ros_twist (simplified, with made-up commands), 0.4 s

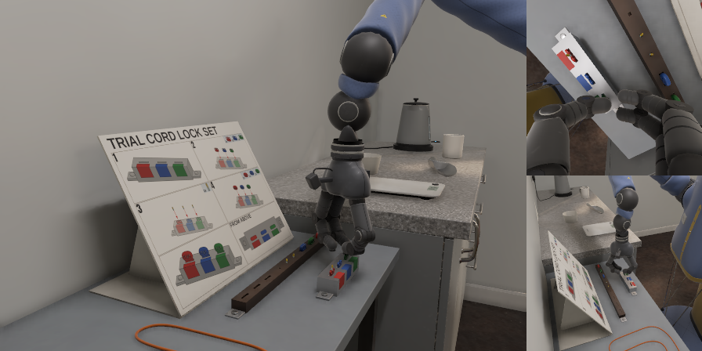R 491 109 39, 0 0 -100, 93 -38 0, 8, tips 0 -16 158, 15 14 160, -15 14 160. Camera 47 806 334, 67 -72 -18, -73 -69 1

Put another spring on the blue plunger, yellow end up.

twist: {linear: {x: 0.001, y: 0.001, z: 0.007}, angular: {x: 0.00, y: 0.00, z: 0.00}}
gripper: {position: 0.007}
thumb: {thumb_x: 0.000, thumb_y: 0.000, thumb_z: 0.000}
index: {index_x: 0.000, index_y: 0.000, index_z: 0.000}
middle: {middle_x: 0.000, middle_y: 0.000, middle_z: 0.000}
